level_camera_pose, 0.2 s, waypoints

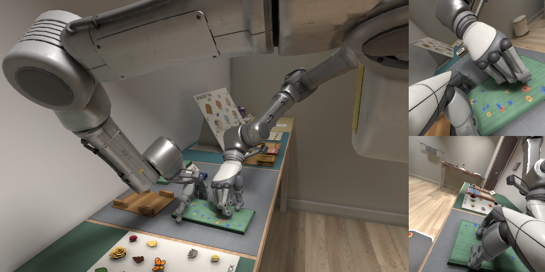R 67 407 652, 12 96 -27, -62 -14 -77, 12, tips 16 31 122, 18 71 124, 7 47 80, -11 44 71. L -49 414 697, 0 100 2, -42 2 -91, 104, tips 8 21 127, 25 -122 129, 7 -122 130, -11 -123 126. Camera 426, -1 27 96, 100 4 0
R517602413512596473438486423012t500500500i500500500m500500500r500500500 L488603424500600502458502409104t500500500i500500500m500500500r500500500

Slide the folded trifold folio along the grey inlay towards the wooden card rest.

R517602413512596474438486423013t500500501i500500499 Lt501496503i500504503m500504503r500505503
